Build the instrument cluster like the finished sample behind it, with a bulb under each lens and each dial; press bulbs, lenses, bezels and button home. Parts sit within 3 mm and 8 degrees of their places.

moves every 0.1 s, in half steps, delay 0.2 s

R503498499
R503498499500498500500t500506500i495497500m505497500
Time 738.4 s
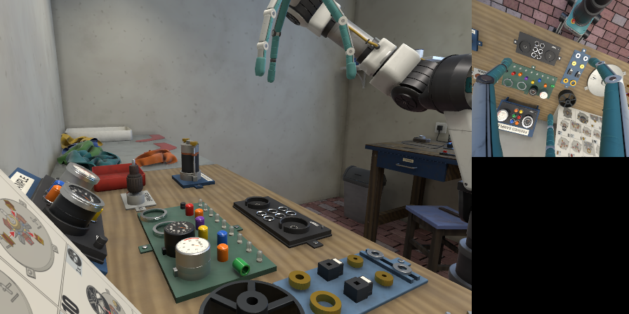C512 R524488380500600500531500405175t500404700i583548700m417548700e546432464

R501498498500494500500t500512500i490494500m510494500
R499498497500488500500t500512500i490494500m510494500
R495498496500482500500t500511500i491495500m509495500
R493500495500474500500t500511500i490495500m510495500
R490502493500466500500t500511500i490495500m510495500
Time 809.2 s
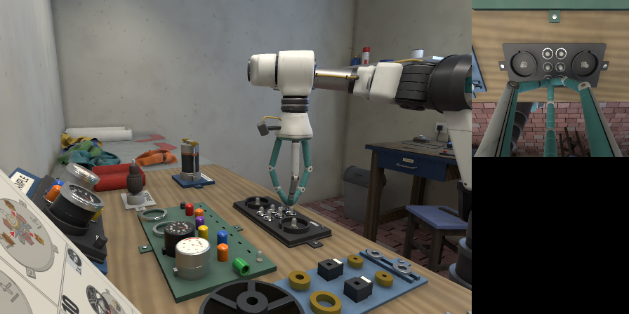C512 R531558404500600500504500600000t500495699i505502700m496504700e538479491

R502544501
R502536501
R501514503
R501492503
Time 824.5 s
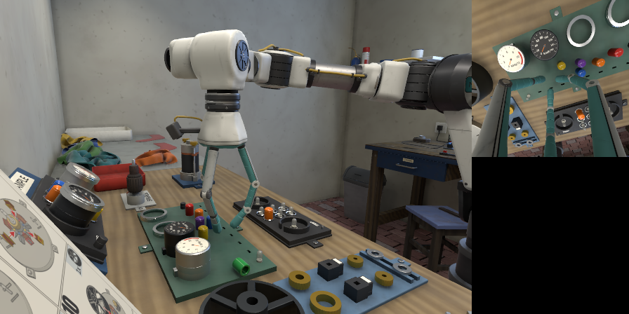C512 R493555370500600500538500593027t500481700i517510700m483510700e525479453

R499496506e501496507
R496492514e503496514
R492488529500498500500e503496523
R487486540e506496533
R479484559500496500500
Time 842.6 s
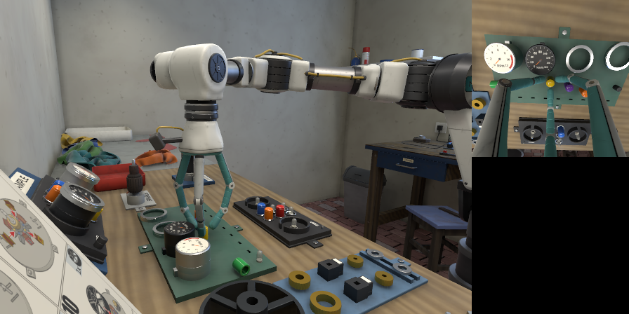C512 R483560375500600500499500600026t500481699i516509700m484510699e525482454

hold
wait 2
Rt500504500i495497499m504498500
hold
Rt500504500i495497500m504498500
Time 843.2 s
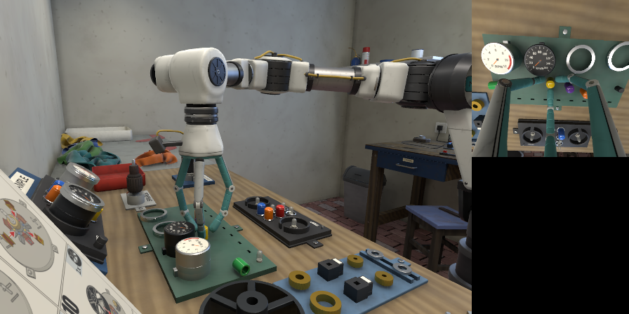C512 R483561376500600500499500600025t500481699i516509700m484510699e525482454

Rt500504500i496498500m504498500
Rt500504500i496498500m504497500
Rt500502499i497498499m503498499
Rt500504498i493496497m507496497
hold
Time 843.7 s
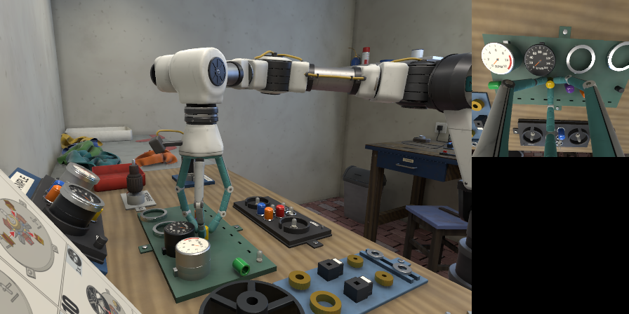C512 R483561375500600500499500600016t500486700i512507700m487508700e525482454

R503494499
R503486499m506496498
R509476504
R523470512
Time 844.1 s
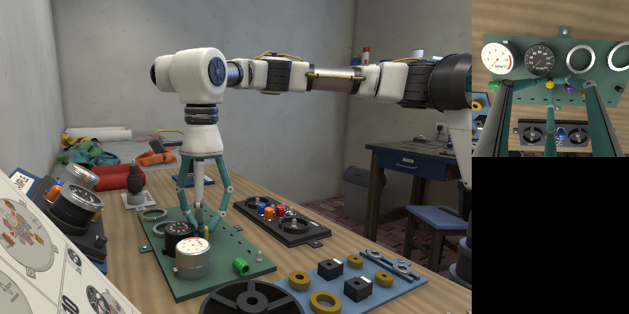C512 R483560375500600500499500600015t500486699i511506699m488507699e525482454

R545466526
R574466540
R596468554e519482582
R609472562e525480589
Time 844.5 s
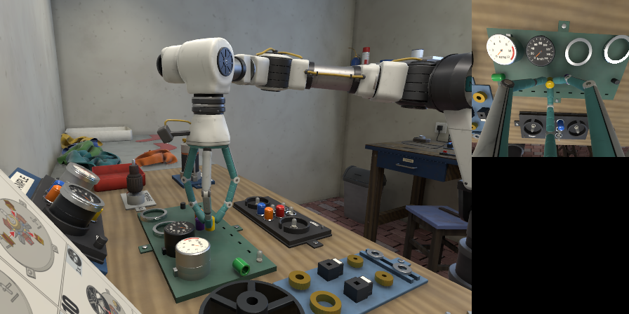C512 R489555379499600500499500600015t500486699i511506699m488507699e526479461

R610476564
R610482564
R611486565
R611490565
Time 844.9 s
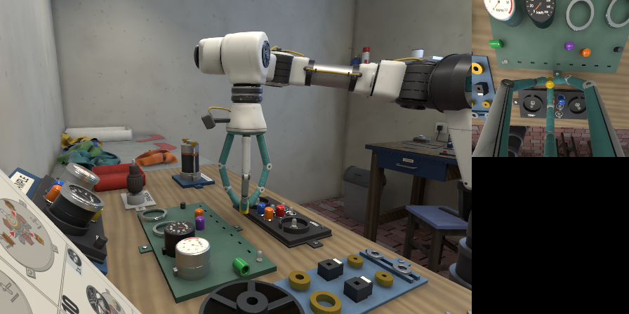C512 R508551390499600500499500600015t500486699i511506699m488507699e531476476

R603494559
R588498548e529502558
R566504535e522502540
R543510523
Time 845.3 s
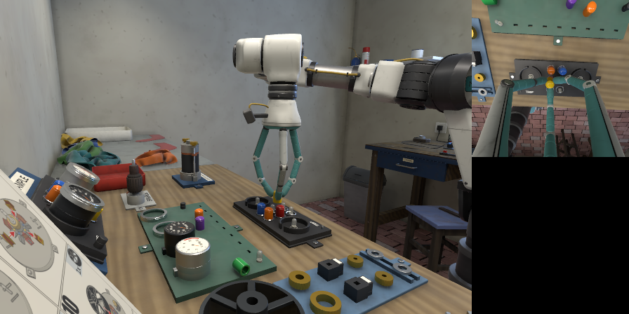C512 R526550400499600500499500600015t500486699i511506699m488507699e537476489

R524512510
R511512505
R504508500501500498500
hold
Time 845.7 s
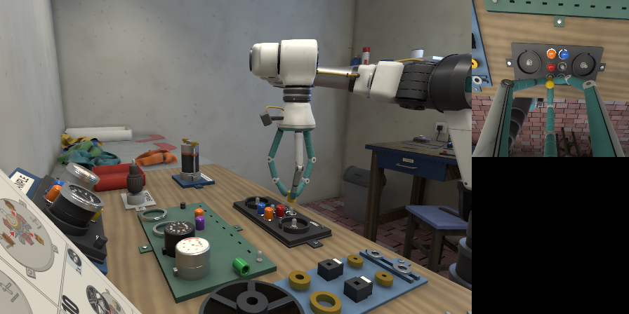C512 R531552404500600500499500600015t500486699i511506699m488507699e539477492

hold
hold
R501506498
R500514500
R500526500
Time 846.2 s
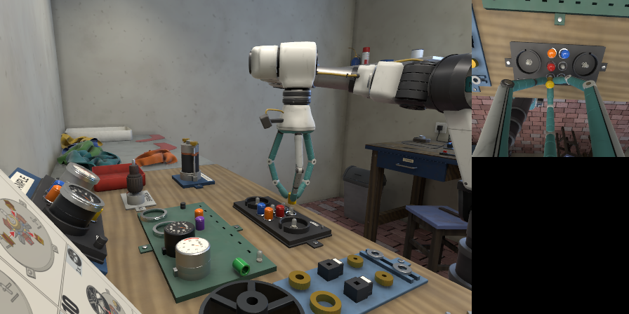C512 R531553404500600500499500600015t500486699i511506699m488507699e539477491

R501530498
R501526498
R502518496i495496498m507497498
R503510499
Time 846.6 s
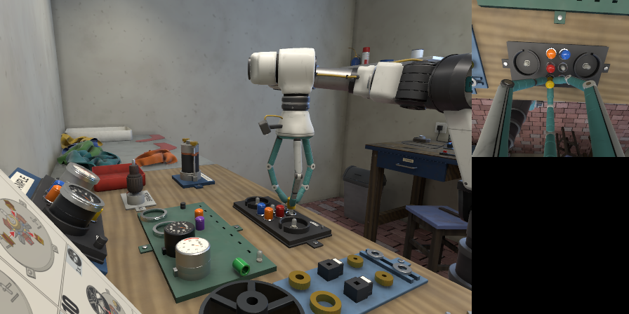C512 R531557404500600500499500600015t500486699i511506699m488507699e538479491

R503506499
hold
hold
hold
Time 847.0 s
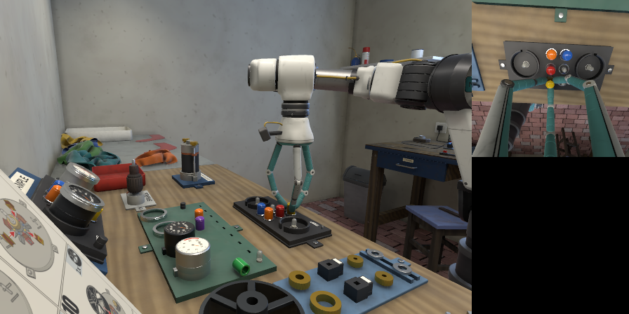C512 R531560404500600500499500600015t500486699i512506699m488508699e538480491

Rt500502500i497498499m503498499
Rt500499500i500500501m501500500
Ri501501500m499501500
Rt500498500i502501500m499501500
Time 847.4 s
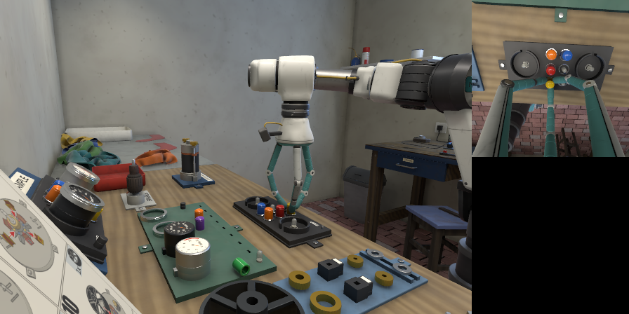C512 R531560404500600500499500600016t500485699i512506700m488508699e538480491

Rt500498500i502501499m498501500
Rt500497500i503501500m498501500
Rt500499500i502501500m498501500
Rt500499500i503502500m498501500
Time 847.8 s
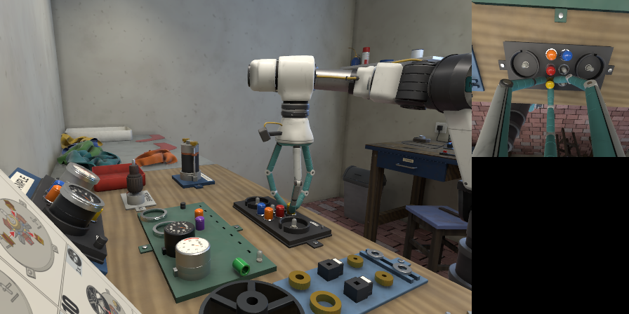C512 R531560404500600500499500600022t500482699i515508699m485510700e538480491

R503494499i502502500
R503484499t500499500
R496470498499502502500m499500500
R486460496
R462460492500508500500
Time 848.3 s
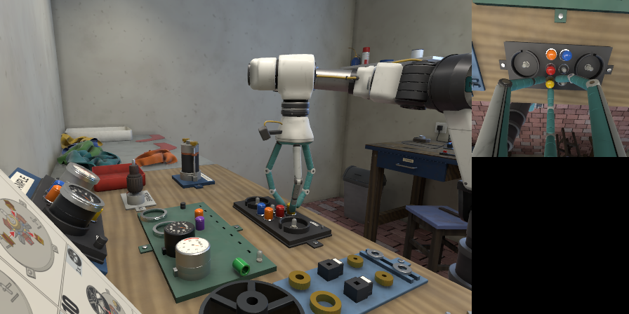C512 R530558404500600500499500600025t500481699i517509699m484510700e538479491

R429468489500512500500e494486484
R400478485500518500500e489486476
R383486483500520500500e484490467
R382492482500520500500e480500461
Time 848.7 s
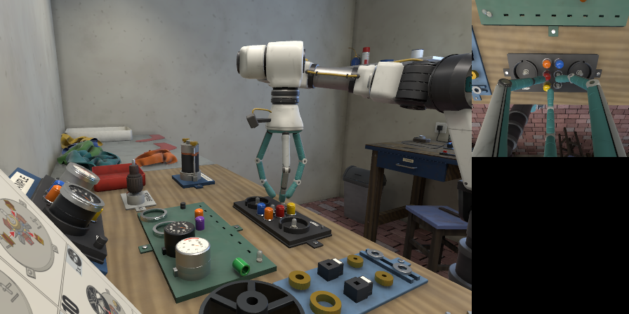C512 R520552402500600500505500600026t500481699i517509699m483510700e537477489

R382496482502520501500
R382500482501520503500
R382504482501522503500
R392506484498520504500
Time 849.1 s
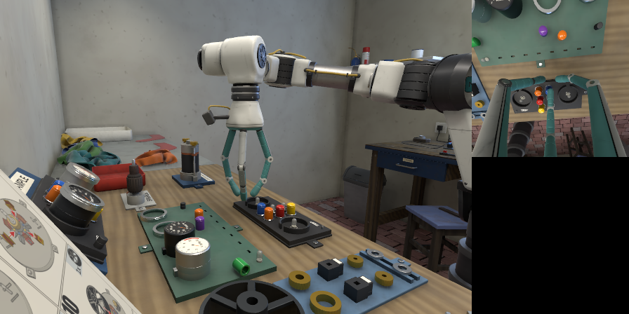C512 R499551400501600500518500598026t500481699i517509699m483510700e533477481

R408510487499516502500
R435512490499510502500
R457514493501508503500
R478512495
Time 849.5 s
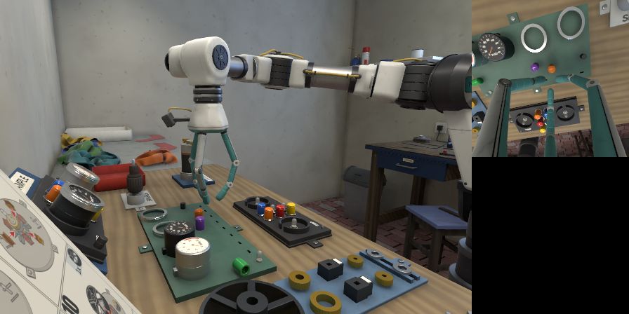C512 R482553398501600500528500596026t500481699i517509699m483510700e530478472

R492510499
R501506498
hold
hold
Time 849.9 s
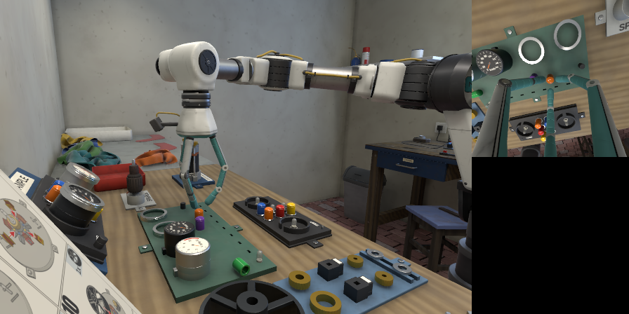C512 R478555397500600500529500596026t500481699i517509699m483510700e529479470

hold
R503510499
R503522499
R504528500
R503524499
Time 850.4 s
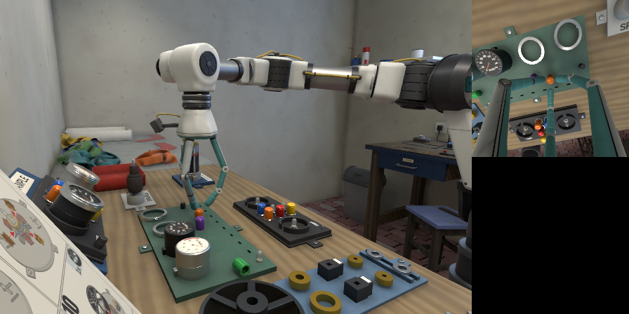C512 R478556397500600500529500596026t500481699i517509699m483510700e529480471

R503516499
R503510499
hold
hold
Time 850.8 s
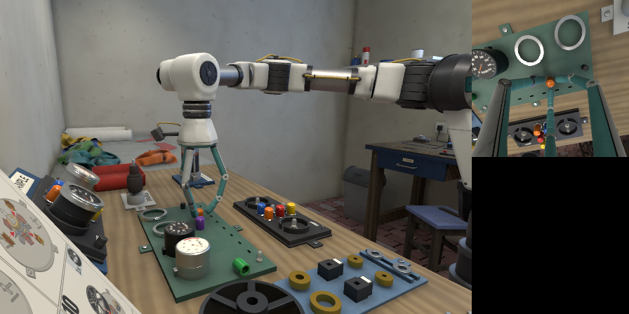C512 R478561397500600500529500596026t500481699i517509699m483510700e529482471

hold
Rt500502500i498499500m503498500
Rt500504500i496498500m505497500
Ri496498500
Rt500504500i496498500m505497500
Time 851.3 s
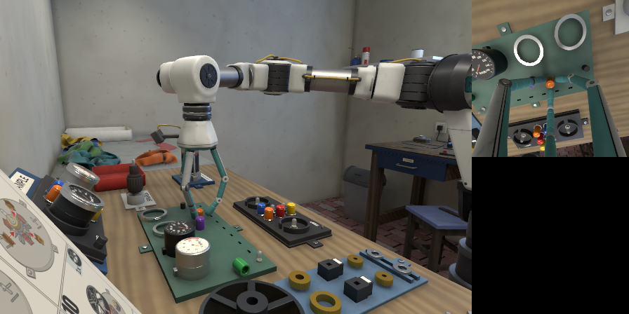C512 R478561397500600500529500596022t500483699i515508699m486509700e529482471

Rt500504500i496498500m505497500
Rt500499500i499500500m501499499
Rt500503499i494497498m506496497
Rt500505498i492496497m508495496
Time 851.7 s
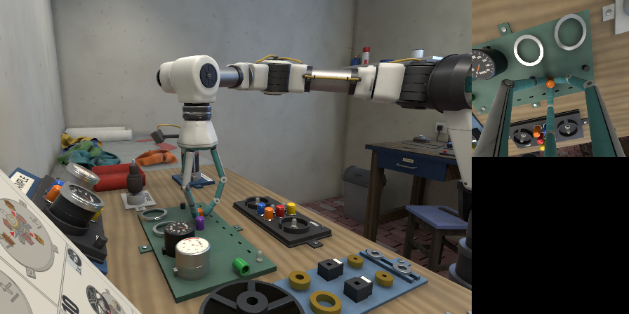C512 R478561397500600500529500596016t500485700i513507700m488507700e529482471

Rt500506498i493496497
R503490499m507496498
R505482498
R514472502
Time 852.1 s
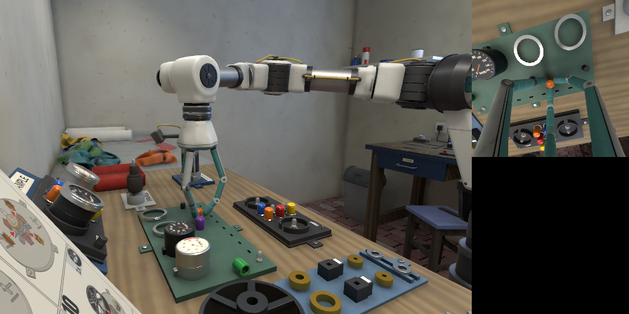C512 R478561397500600500529500596015t500486699i512507699m489506699e529482471

R532468507
R561466515e517480542
R588466522
R607470528
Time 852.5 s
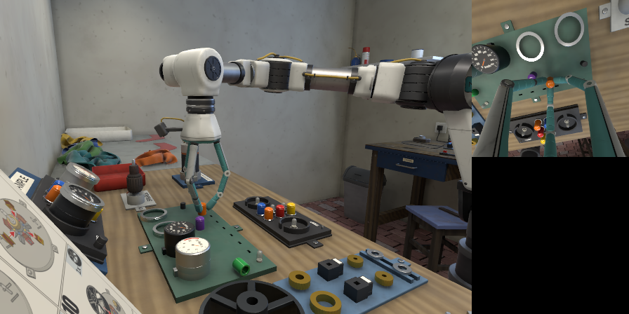C512 R483556398500600500529500596015t500486699i512507699m489506700e530480474

R613476531
R615480532
R616484530
R616486530e532496557
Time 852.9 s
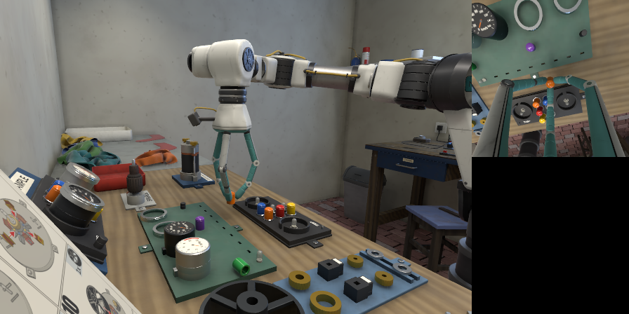C512 R501552403499600500529500596015t500486699i512507699m489506700e535477486

R612490528e532494553
R598496525
R581502519
R555508513
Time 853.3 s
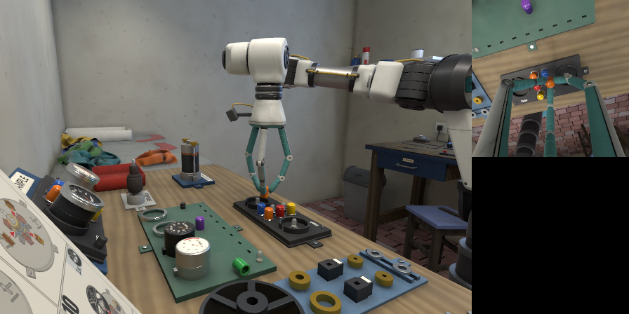C512 R520550408499600500529500596015t500486699i512507699m489506700e541476494

R534512508
R516512503
R507510499
Ri494495498
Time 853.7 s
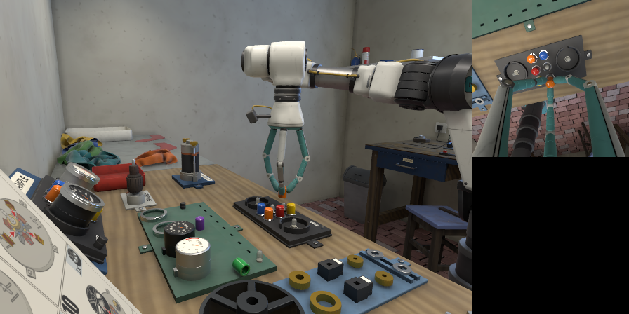C512 R527552410500600500529500596015t500486699i512507699m489506700e543477497

hold
R503498499
hold
hold
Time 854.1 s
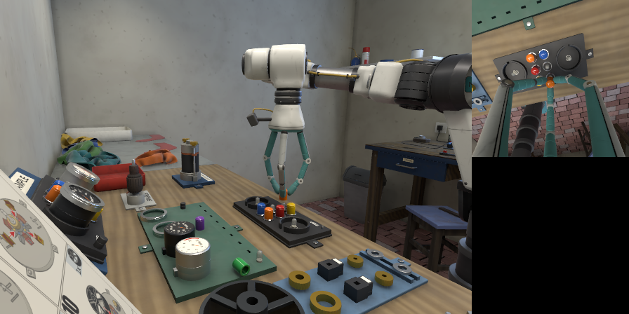C512 R528553410500600500529500596015t500486699i513506699m489506700e542478497

R503506499
R503514499
R503526499
R503530499
R503528499
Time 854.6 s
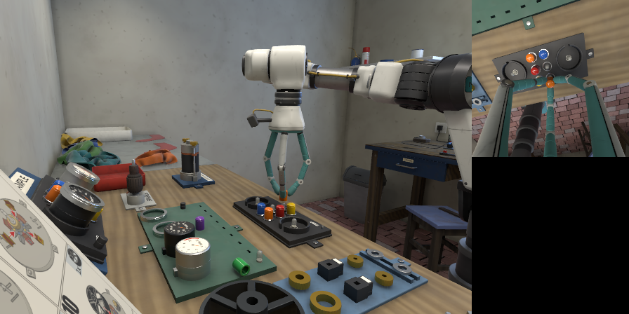C512 R528554410500600500529500596015t500486699i513506699m489506700e542478497

R503520499
R503510499
R503506499
hold
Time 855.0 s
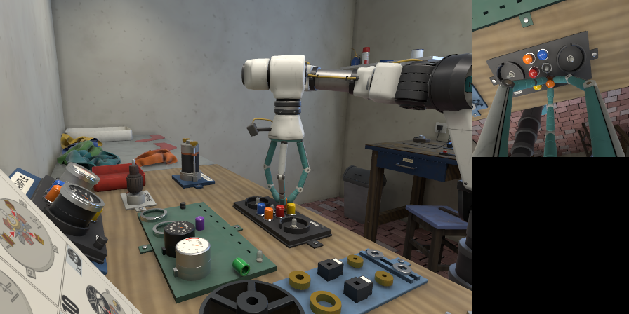C512 R528559410500600500529500596015t500486699i513506699m489507700e542480497

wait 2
Rt500502500i497498499m504498499
Rt500499500i500500501m500500501
Ri501500500m499500500
Rt500498500i502501500m499501500
Rt500498500i502501499m498501499
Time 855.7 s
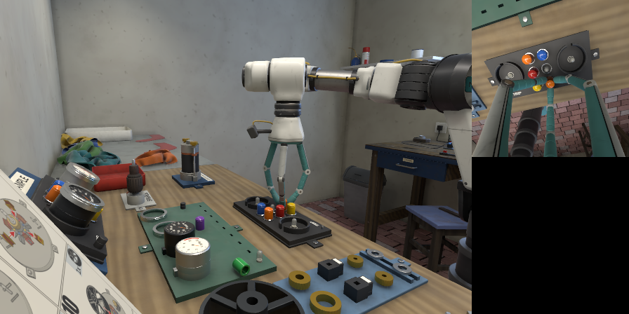C512 R528560410500600500529500596018t500484699i514507700m488507700e542480497

Rt500497500i503502500m497501500
Rt500493500i506504500m492504500
Rt500495500
Rt500496500
hold
